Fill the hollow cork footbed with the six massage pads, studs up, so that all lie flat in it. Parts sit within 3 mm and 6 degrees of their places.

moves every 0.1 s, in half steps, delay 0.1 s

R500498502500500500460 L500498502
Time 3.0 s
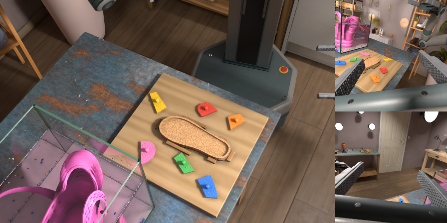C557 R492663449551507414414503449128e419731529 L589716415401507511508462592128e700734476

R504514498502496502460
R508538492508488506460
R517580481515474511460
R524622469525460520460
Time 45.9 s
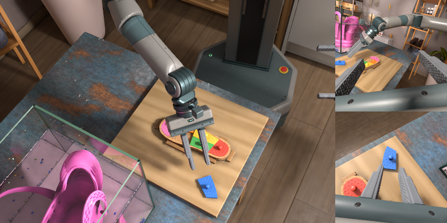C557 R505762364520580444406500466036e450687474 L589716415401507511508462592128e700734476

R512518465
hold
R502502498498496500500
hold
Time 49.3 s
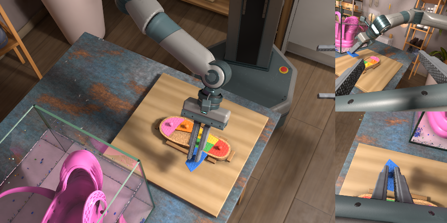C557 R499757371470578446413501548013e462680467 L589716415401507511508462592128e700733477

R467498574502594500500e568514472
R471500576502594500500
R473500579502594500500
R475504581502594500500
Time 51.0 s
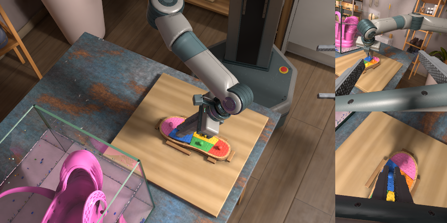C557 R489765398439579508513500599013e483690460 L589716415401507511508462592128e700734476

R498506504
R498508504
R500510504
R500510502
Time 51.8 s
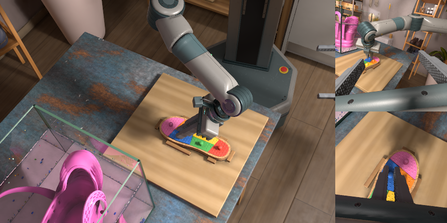C557 R489768398439578508513500599013e483692460 L589716415401507511508462592128e700734476

hold
R500500502
hold
hold
hold
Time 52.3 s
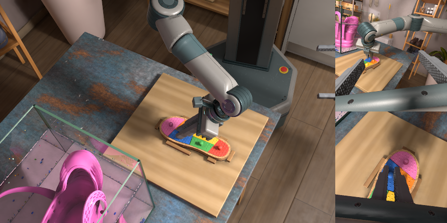C557 R488768398439579508513500599013e483692460 L589716415401507511508462592128e700734476

R500498502500500500510
R498498504500500500509
R498498504
R498498504
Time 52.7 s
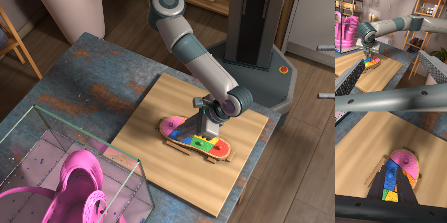C557 R489768398439578508513500599022e483692460 L589716415401507511508462592128e700734476

hold
hold
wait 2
R500480502
R504456502500500500540
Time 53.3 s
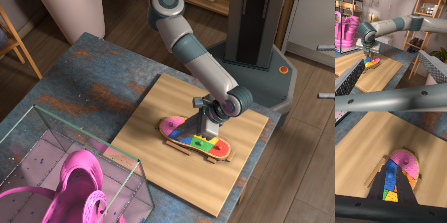C557 R488768398439578508513500599022e483692460 L589716415401507511508462592128e700734476

R526416500498500500540e519436491
R550382497500500500540e543402487 Le498498500
R572360494500500500540e569374488
R579358493500500500528e581382491
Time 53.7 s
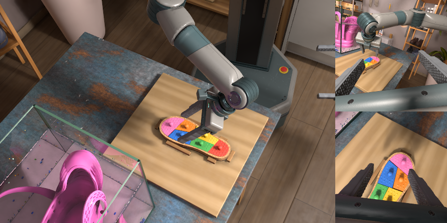C557 R493756397439578508513500599094e484684459 L589716415401507511508462592128e700733477

R560392496
hold
hold
hold
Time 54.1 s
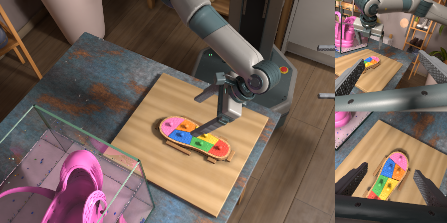C557 R502740396439578508513500599109e494668458 L589716415401507511508462592128e700734476

hold
hold
hold
hold
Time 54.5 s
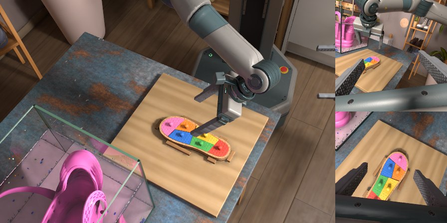C557 R502740396439578508513500599109e494668458 L589716415401507511508462592128e700734476

hold
hold
hold
hold
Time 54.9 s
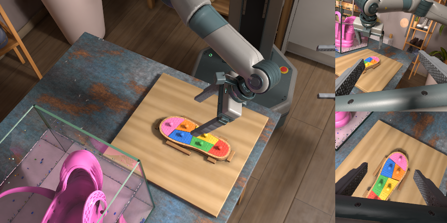C557 R502740396439578508513500599109e494668458 L589716415401507511508462592128e700734476

hold
hold
hold
hold
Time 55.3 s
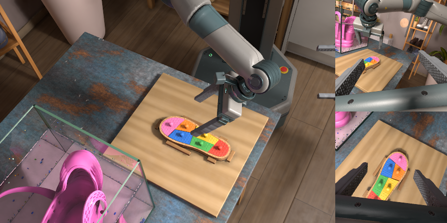C557 R502740396439578508513500599109e494668458 L589716415401507511508462592128e700734476

done
